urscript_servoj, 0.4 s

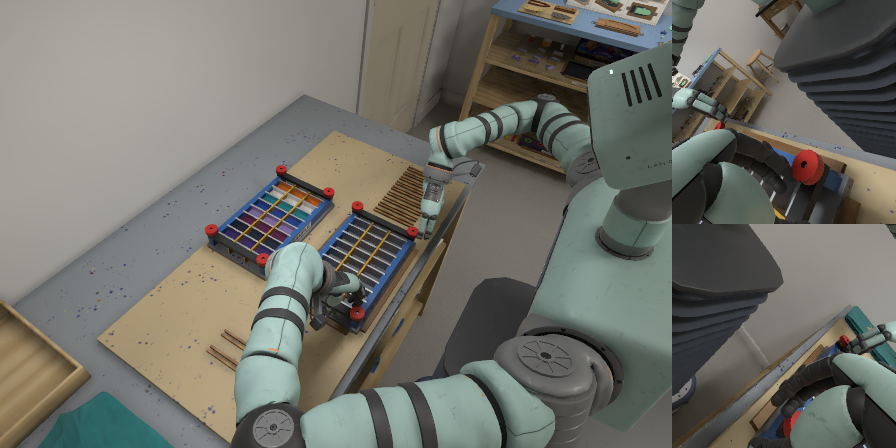R joints 52 72 -46 130 122 -73 -19, 341 -149 76, 0 0 -100, -18 98 0, 30, tips 16 19 104, 20 62 105, 6 62 105. L joints 82 70 -80 114 140 -66 -49, 389 136 76, 0 -1 -100, 42 91 -1, 31, tips 10 -18 104, 20 -62 105, 5 -61 105. Torso joints 224. Base. Camera 195 530 784, 34 -59 -73, -84 -54 5
servoj([0.8999, 1.2504, -0.8111, 2.2676, 2.1211, -1.2798, -0.3285]) # right
rq_move(159) # right
set_thumb([0.016, 0.019, 0.104]) # right
set_index([0.020, 0.062, 0.105]) # right
set_middle([0.006, 0.062, 0.105]) # right
servoj([1.4331, 1.2142, -1.4008, 1.9971, 2.4515, -1.1473, -0.8527]) # left
rq_move(157) # left
set_thumb([0.010, -0.018, 0.104]) # left
set_index([0.020, -0.062, 0.105]) # left
set_middle([0.005, -0.061, 0.105]) # left
set_torso([0.224])
set_base([0.000, 0.000, 0.0000])

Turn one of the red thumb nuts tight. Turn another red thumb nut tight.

servoj([0.9663, 1.1689, -0.8448, 2.1598, 2.1383, -1.3267, -0.3283]) # right
rq_move(154) # right
set_thumb([0.014, 0.018, 0.104]) # right
set_index([0.020, 0.061, 0.105]) # right
servoj([1.4124, 1.2678, -1.4012, 2.1042, 2.4002, -1.1039, -0.8211]) # left
rq_move(154) # left
set_thumb([0.012, -0.017, 0.104]) # left
set_index([0.020, -0.061, 0.105]) # left
set_middle([0.005, -0.062, 0.105]) # left
set_base([0.000, 0.000, -0.0006])
